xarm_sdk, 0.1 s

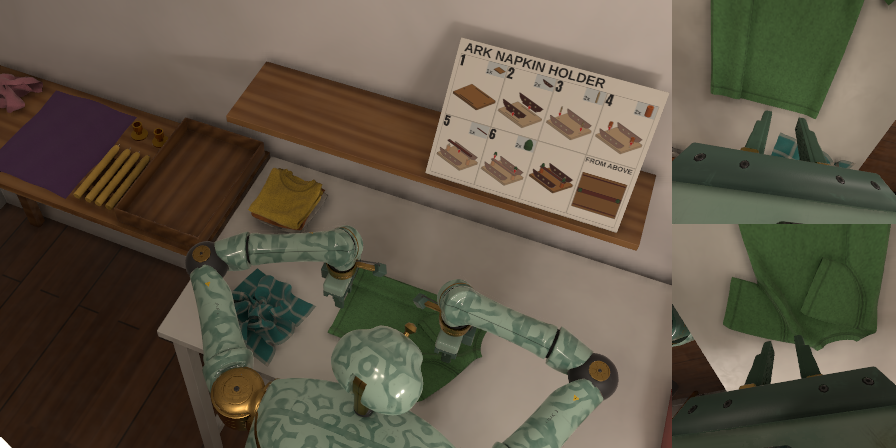R 482 -91 85, 5 0 -100, 100 0 5, 30. L 526 180 85, 7 -1 -100, -100 0 -7, 34. Base. Camera -438 -194 1648, 58 24 -78, 38 -92 1
right.set_servo_cartesian([482.4, -90.7, 85.5, 177.2, 0.1, 90.1])
right.set_gripper_position(228)
left.set_servo_cartesian([525.6, 179.8, 85.1, -176.2, -0.5, -90.0])
left.set_gripper_position(265)
base.move(0.0, 0.0, 0.0)

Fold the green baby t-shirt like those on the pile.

right.set_servo_cartesian([444.6, -75.1, 77.9, 176.6, 0.3, 90.1])
left.set_servo_cartesian([505.5, 181.0, 74.4, -175.6, -0.6, -90.1])
left.set_gripper_position(242)
base.move(0.2, 0.0, 0.0)
